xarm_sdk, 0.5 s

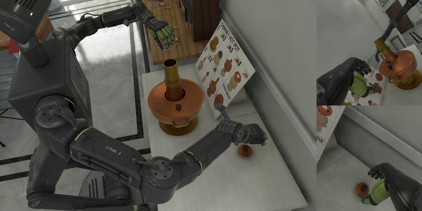R 633 -252 809, 2 19 -98, 100 4 3, 63, tips 15 7 124, 21 85 125, 4 86 126, -13 86 122, -28 89 109. L 468 236 993, 18 -51 -84, -29 79 -54, 42, tips 15 -18 125, 21 -75 125, 4 -75 125, -13 -76 122, -27 -78 109. Base. Camera 282 -697 1623, 7 68 -73, 95 -26 -15
right.set_servo_cartesian([633.4, -251.6, 808.6, 178.4, -10.7, 92.4])
right.set_gripper_position(562)
right.move_thumb(15.2, 7.3, 124.2)
right.move_index(21.1, 85.5, 125.4)
right.move_middle(4.0, 85.9, 125.8)
right.move_ring(-12.7, 86.1, 122.0)
right.move_little(-27.8, 88.7, 109.0)
left.set_servo_cartesian([468.4, 236.1, 992.6, -147.3, -0.2, -160.1])
left.set_gripper_position(371)
left.move_thumb(15.1, -18.1, 124.8)
left.move_index(21.0, -74.9, 125.3)
left.move_middle(3.9, -75.2, 125.3)
left.move_ring(-12.5, -75.8, 121.8)
left.move_little(-27.4, -77.9, 109.4)
base.move(0.0, 0.0, 0.0)

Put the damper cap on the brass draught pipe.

right.set_servo_cartesian([637.4, -256.5, 801.2, 178.1, -10.6, 91.1])
right.set_gripper_position(482)
right.move_thumb(15.2, 14.3, 124.2)
right.move_index(21.1, 79.5, 125.3)
right.move_middle(4.0, 79.9, 124.8)
right.move_ring(-12.7, 80.1, 122.0)
right.move_little(-27.8, 81.7, 109.0)
left.set_servo_cartesian([468.1, 236.2, 992.6, -147.3, -0.2, -160.1])
left.set_gripper_position(370)
left.move_thumb(15.0, -18.0, 124.8)
left.move_index(20.9, -74.8, 125.3)
left.move_middle(3.9, -75.3, 125.2)
left.move_ring(-12.5, -76.3, 121.8)
left.move_little(-27.3, -78.3, 109.4)
base.move(0.0, -0.1, 0.0)
